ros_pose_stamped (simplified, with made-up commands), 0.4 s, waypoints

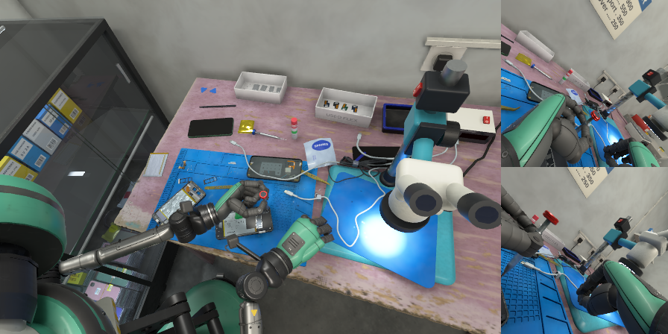R 514 85 49, 61 10 -79, 76 24 61, 0, tips 14 39 124, 21 48 125, 4 50 125, -12 51 122, -28 53 109. L 448 187 83, 75 -64 -13, -65 -76 0, 0, tips 19 -37 106, 19 -54 107, 6 -46 62, -10 -43 56, -22 -42 51. Camera 362 -77 694, 13 52 -84, 88 -45 -15
right_pose: {position: {x: 0.5138, y: 0.0850, z: 0.0487}, orientation: {x: 0.570, y: 0.755, z: 0.235, w: 0.224}}
right_gripper: {position: 0.0000}
right_thumb: {thumb_x: 0.0136, thumb_y: 0.0394, thumb_z: 0.1236}
right_index: {index_x: 0.0213, index_y: 0.0484, index_z: 0.1249}
right_middle: {middle_x: 0.0043, middle_y: 0.0498, middle_z: 0.1247}
right_ring: {ring_x: -0.0123, ring_y: 0.0510, ring_z: 0.1218}
right_little: {little_x: -0.0278, little_y: 0.0528, little_z: 0.1092}
left_pose: {position: {x: 0.4475, y: 0.1874, z: 0.0835}, orientation: {x: 0.706, y: -0.260, z: 0.617, w: 0.229}}
left_gripper: {position: 0.0000}
left_thumb: {thumb_x: 0.0190, thumb_y: -0.0371, thumb_z: 0.1056}
left_index: {index_x: 0.0191, index_y: -0.0536, index_z: 0.1073}
left_middle: {middle_x: 0.0064, middle_y: -0.0456, middle_z: 0.0623}
left_ring: {ring_x: -0.0104, ring_y: -0.0429, ring_z: 0.0559}
left_little: {little_x: -0.0220, little_y: -0.0416, little_z: 0.0509}

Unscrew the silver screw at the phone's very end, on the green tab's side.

right_pose: {position: {x: 0.5141, y: 0.0851, z: 0.0484}, orientation: {x: 0.570, y: 0.755, z: 0.235, w: 0.224}}
right_gripper: {position: 0.0002}
right_thumb: {thumb_x: 0.0147, thumb_y: 0.0424, thumb_z: 0.1227}
right_index: {index_x: 0.0224, index_y: 0.0507, index_z: 0.1249}
right_middle: {middle_x: 0.0043, middle_y: 0.0496, middle_z: 0.1246}
right_ring: {ring_x: -0.0123, ring_y: 0.0509, ring_z: 0.1218}
right_little: {little_x: -0.0277, little_y: 0.0534, little_z: 0.1092}
left_pose: {position: {x: 0.4473, y: 0.1869, z: 0.0901}, orientation: {x: 0.703, y: -0.272, z: 0.612, w: 0.240}}
left_gripper: {position: 0.0006}
left_thumb: {thumb_x: 0.0193, thumb_y: -0.0522, thumb_z: 0.0973}
left_index: {index_x: 0.0222, index_y: -0.0387, index_z: 0.0971}
left_middle: {middle_x: 0.0064, middle_y: -0.0452, middle_z: 0.0628}
left_ring: {ring_x: -0.0106, ring_y: -0.0431, ring_z: 0.0557}
left_little: {little_x: -0.0216, little_y: -0.0416, little_z: 0.0508}
